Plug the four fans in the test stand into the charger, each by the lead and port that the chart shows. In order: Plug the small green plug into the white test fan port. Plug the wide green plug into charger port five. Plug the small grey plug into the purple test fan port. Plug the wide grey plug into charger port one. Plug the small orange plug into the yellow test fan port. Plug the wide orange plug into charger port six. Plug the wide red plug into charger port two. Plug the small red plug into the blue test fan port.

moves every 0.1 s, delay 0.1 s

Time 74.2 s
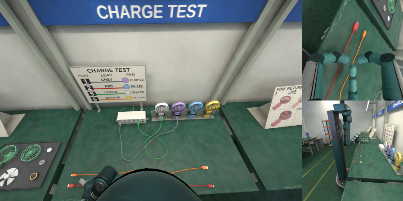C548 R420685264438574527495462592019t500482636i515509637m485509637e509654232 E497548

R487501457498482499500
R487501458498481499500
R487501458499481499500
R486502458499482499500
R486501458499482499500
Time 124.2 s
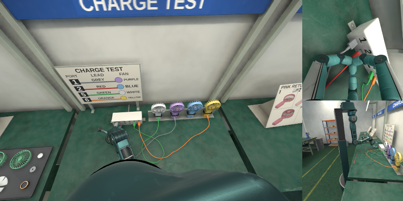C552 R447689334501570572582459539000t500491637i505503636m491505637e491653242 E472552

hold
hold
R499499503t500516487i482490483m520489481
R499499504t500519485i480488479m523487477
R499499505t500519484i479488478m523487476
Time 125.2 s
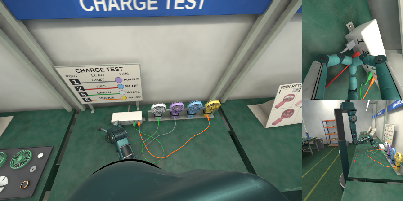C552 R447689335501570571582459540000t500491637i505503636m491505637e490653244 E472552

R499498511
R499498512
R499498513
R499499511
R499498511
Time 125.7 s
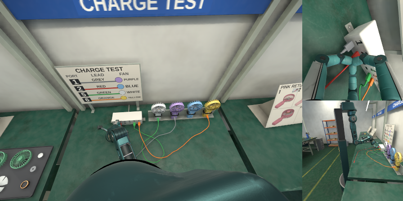C552 R447689337501571571582459540000t500491637i505503635m491505637e489653245 E472552

hold
R500499508
R500499505
R500500502
R500500500
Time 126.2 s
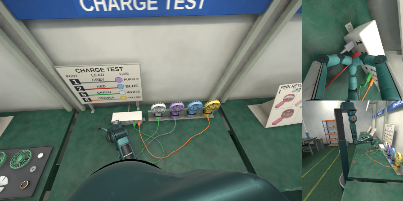C552 R447689336501570571582459540000t500491637i505503636m491505637e490653244 E472552

R500500499
R500500498
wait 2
R500500499t500517485i481489480m521488478
Rt500508492i491495490m512493488
Rt500497498i504502499m500500497
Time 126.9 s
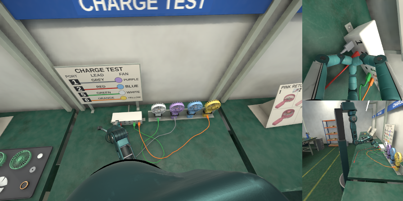C552 R447688335501570572582459539000t500491637i505503636m491505638e490653243 E472552

R500499497t500493500i509505501m495503499
R500497496t500493500m494503499
R500496495t500493501
R500494494
R500493492t500499500m500500501
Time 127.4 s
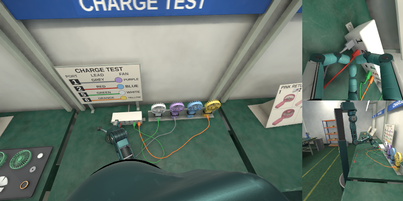C552 R447687333501570572582459539016t500482636i513508637m486508636e491653242 E472552

R501492488t500501500
R503490484t500500501i502501500m499501500
R506489482500502500500t500499500
R510490482499505501500t500499500
R520494489496509502500
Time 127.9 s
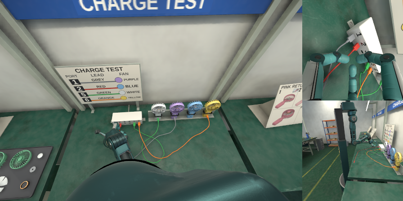C552 R450682325503570571584459537019t500482637i515509637m485509636e494653236 E472552

R530498497494513502500
R535500501493516502500
R536501501493516503500
R537501499494516503500
R538500497494517503500
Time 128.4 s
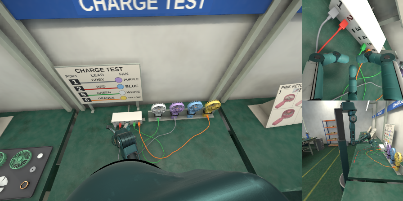C552 R468682324516579560593468517019t500482637i515509637m485509636e494653233 E472552

R538500495495517503500
R538500493495517503500
R539501490495517504500
R540501487496518504500
R541501482497518503500
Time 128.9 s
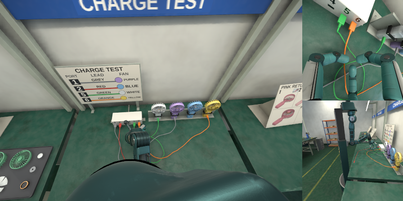C552 R490682318527585545596476489019t500482637i515509637m485509636e493653229 E472552

R541500479498517502500
R541500475498517502500
R541501472498518501500
R541501469499517501500
R539501468499516500500
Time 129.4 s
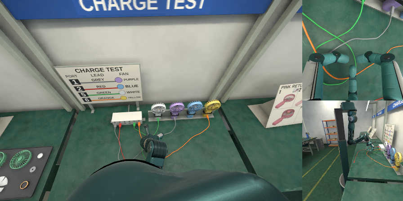C552 R512682304535588532589480460019t500482637i515509637m485509636e486651221 E472552

R538501466499516499500
R537500465499515499500
R535500464500514499500
R535501463500514498500
R534501462499514498500
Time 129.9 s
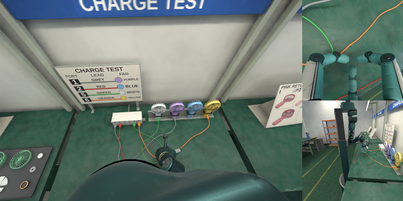C552 R532683285542588521575480437019t500482637i515509637m485509636e472649222 E472552

R533501461499514498500
R533501461499514497500
R533501461499513497500
R533501461498512497500
R531501462498512497500
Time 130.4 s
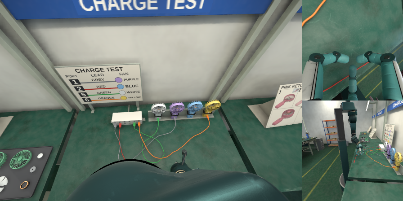C552 R549683263549587510557477421019t500482637i515509637m485509636e469650235 E472552

R527501467498511498500
R522502473499509498500
R515506481499506498500
R509510489499503499500
hold
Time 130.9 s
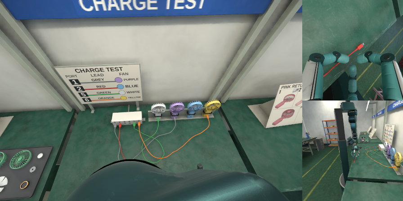C552 R559686250552585502545475414019t500482637i515509637m485509636e474651240 E472552

R501502499
hold
hold
R509503501
R518506501
R521507501
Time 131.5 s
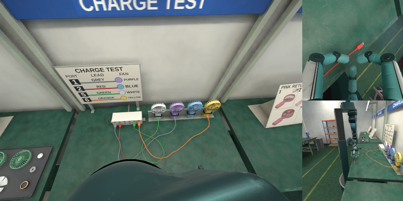C552 R564688250552585501544474414019t500482637i515509637m485509636e478652239 E472552

R519508502500501500500
R516509502
R512509501
R506508500
R502508500
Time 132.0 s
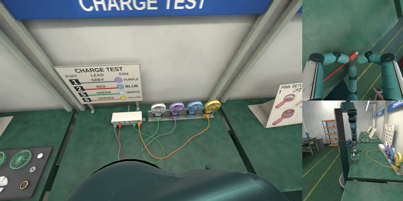C552 R571692251552585501544474414019t500482637i515509637m485509636e484653239 E472552

R500507500
R500505500t500503500i497498500m502499501
R499503500t500505500i495497500m504498501
R498504500t500505500
R498504501500500500500t500505500i495497500m504498500
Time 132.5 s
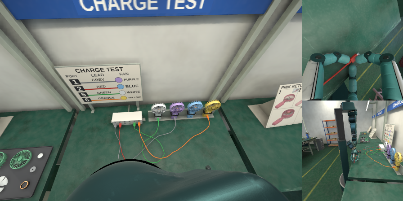C552 R571694251552585500544474414012t500486637i512507637m487507637e484653239 E472552

Rt500504500i495497500m504498500
Rt500504500i495497500m504498500
Rt500505500i495497499m504498500
Rt500502498i496498497m503498497
Rt500503497i496498496m505497496
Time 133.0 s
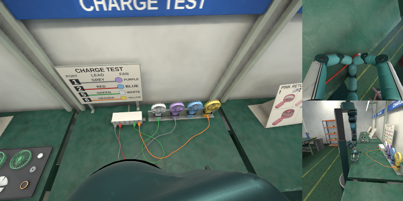C552 R571694251552585500543473414004t500490638i507504637m489506638e483653239 E472552

Rt500503496m505497495
hold
R500501501t500504497i495497497m506496496
R500498502t500505497
R499492505i494497497m507496495
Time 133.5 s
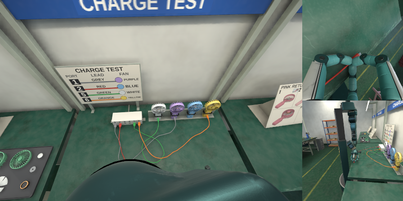C552 R570694251552585500544473414002t500490636i505503635m490506636e483653239 E472552

R498485508t500506496i494497496m508495494
R497482510t500507496i493496495
R498483512t500507495m509495493
R499490509t500508495i492495494m510494493
Rt500508494i491495493m511494492
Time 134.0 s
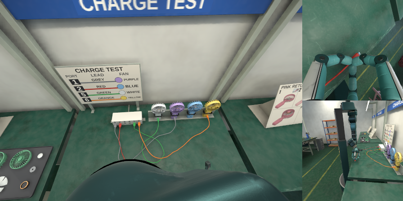C552 R569686256552585500543473414001t500490636i505503635m490505636e484653238 E472552

hold
hold
hold
R500488501500499499500t500510493i490494492m512493490
R499478503501497498500
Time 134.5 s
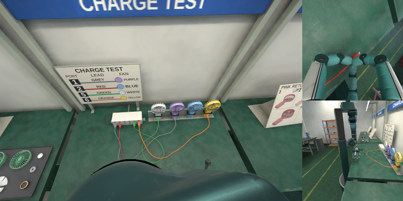C552 R569684256553585501544473414001t500490637i505503635m491505637e484653238 E472552

R499481510502493494500
R499490517503490490500
R499497522504488488500
R499500522504487488500
R499502522505486488500
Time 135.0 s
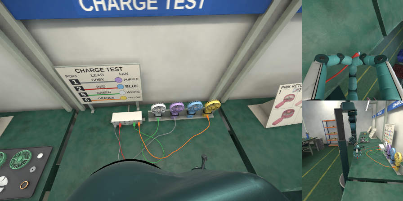C552 R569679264564576514553470420001t500490637i505503635m491505637e479652237 E472552

R499502523505486488500
R500501523506486489500
R500501523506486490500
R500501523506485490500
R500502525507485491500
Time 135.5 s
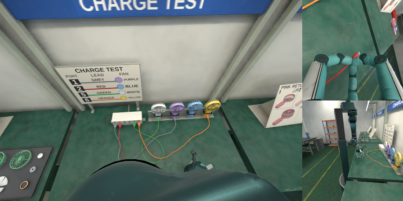C552 R569679278571557541567465434001t500490637i505503635m491505637e476652236 E472552

R500501526507485492500
R500501526506484492500
R501501527505483493500
R501502528505482495500
R501501528504482496500
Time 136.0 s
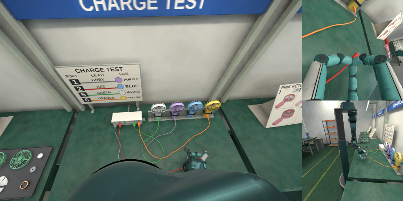C552 R569679292563543564578461450001t500490637i505503635m491505637e483653237 E472552

R501501529503482497500
R501501530501482498500
R502501530500482498500i489493491m513493489
R502500529499481499500i489494492m512493490
R501500529497481499500
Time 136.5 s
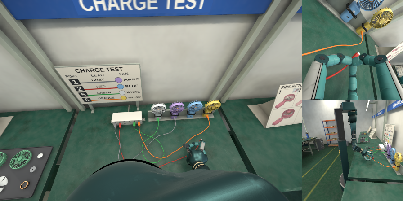C552 R569680309540538583588458477001t500490637i505503635m491505637e500653240 E472552

R501500530496482499500i489493491m513493489
R501500530495482499500t500512491i487493489m515492487
R502500529494482498500t500511493i489493491m513492489
R502500529493483498500t500512491i487493489m515492487
R501501530492484497500t500513490i486492487m516491485
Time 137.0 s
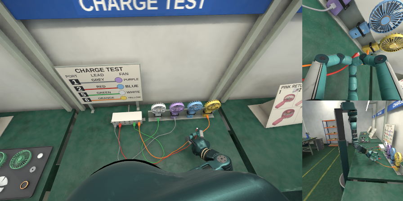C552 R569680327509546588588455515001t500490637i505503635m491505637e520648251 E472552

R501504531493485497500t500514489i485491486m517490484
R500510531495490498500t500513490i486492488m516491486
R499515529497496499500t500514489i485491486m517490484
R498515523499499499500
R498512516
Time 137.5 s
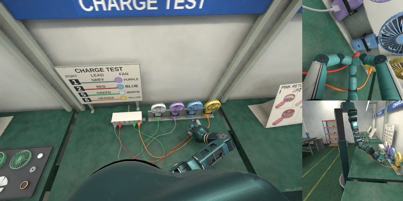C552 R569686342497553585583454532001t500490637i505503635m491505637e530641263 E472552

R499506508
Rt500513490i486492488m515491486
Rt500510492i489494491m513493489
hold
hold
R500501504500500498500
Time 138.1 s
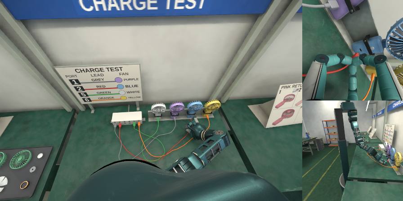C552 R568688344497553585583454531001t500490637i505503635m491505637e531640264 E472552

R499501509500501497500
R499501509500501497500
R499500506
hold
R500497501
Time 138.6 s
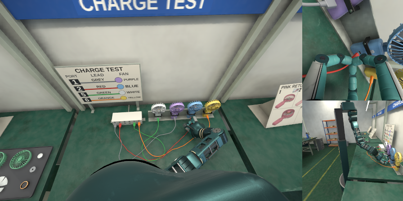C552 R568688347500553585582451531001t500490637i505503635m491505637e530640265 E472552

R500496501
R500495501t500511492i488493490
R500495502t500512491i487492489m515491487
R499495502t500513490i485492487m516491485
R499496502t500514489i485491486m517490484
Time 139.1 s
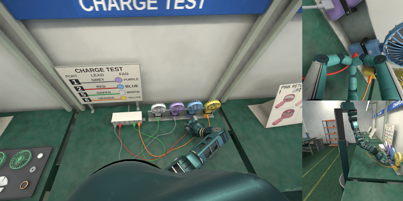C552 R568686348500553585582451531000t500490637i505503636m491505637e529640265 E472552

hold
R500499502
hold
Rt500516487i483490482m519489481
R500499503t500518485i480488479m522487478
Rt500519484i479488477m523487476
R500499505
R500499506
R500499507
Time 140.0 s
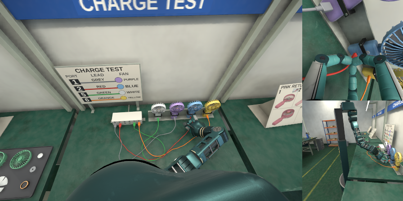C552 R568686348500553585582451531000t500490637i505503636m491505637e530640266 E472552

R499499509
R499499510
R499499510
R499499512
R499498513501499500500
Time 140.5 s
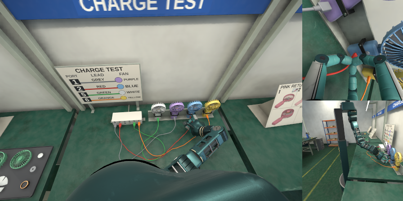C552 R568686349500553585582452531000t500490637i505503636m491505637e530639268 E472552

hold
R499498509
R499499507
R499499504
R499499501
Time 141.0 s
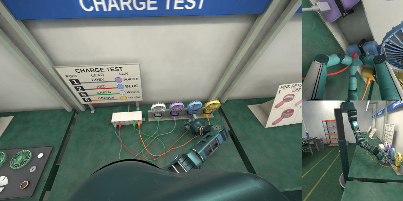C552 R568686349499553585582451531000t500490637i505503636m491505637e530639267 E472552

R499500499
R500500498500500500500
R500500497
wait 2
Rt500517485i481489480m521488478
R499500498t500509492i491495490m512493488
R499499497t500498498i504502499m500500497
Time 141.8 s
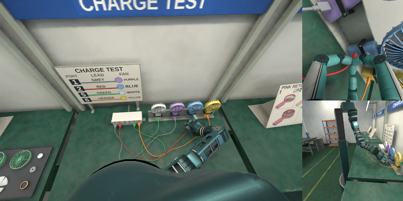C552 R568686348500553585582451531000t500490637i504503636m491505637e530639266 E472552

R500499496t500494499i509505500m495503499
R500498495t500493500
R500496495i507504502m495503501
R500494493t500498500m498501500
R500493491
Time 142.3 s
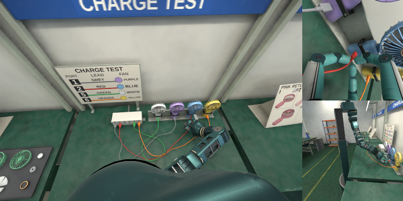C552 R568684347500553585582451531015t500483636i513508636m486508636e529640265 E472552

R501491488t500501500
R501491485t500497500i503502500m497501500
R501492483t500492500i508504500m493504500
R501492482502500500500t500486501i512507500m488507501
R501490478508499501500t500485504i515508505m485509505
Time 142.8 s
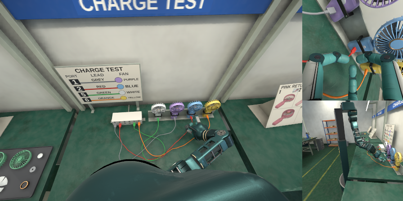C552 R569680339500553585582451531026t500478636i518511636m482510636e527643260 E472552

R502486474515498501500t500487507i513507508m487508508
R502483473518499501500
R502480474519499501500
R502481479519498501500
R502484485517498501500
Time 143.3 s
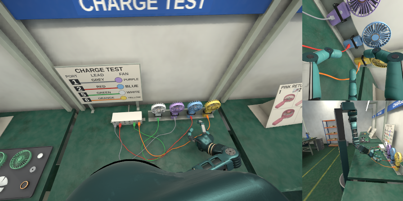C552 R570669325496523597582445516059t500463644i533519644m467519644e524647250 E472552

R501491492511499501500
R500497497504500500500
Rt500499501
hold
hold
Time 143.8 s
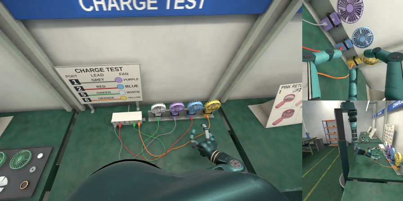C552 R570667323496514599582444511059t500462644i533519644m467519644e524647248 E472552

hold
hold
hold
hold
hold
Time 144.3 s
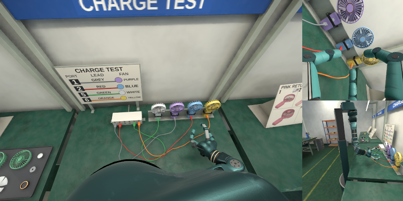C552 R570667323496514599582444512060t500462644i533519644m467519644e524647248 E472552

hold
hold
hold
hold
hold
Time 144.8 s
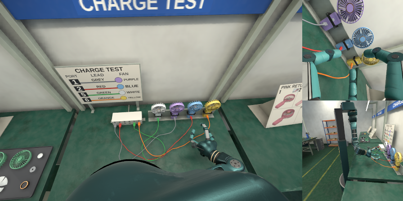C552 R570667323496514599582444512060t500462644i533519644m467519644e524647248 E472552

done
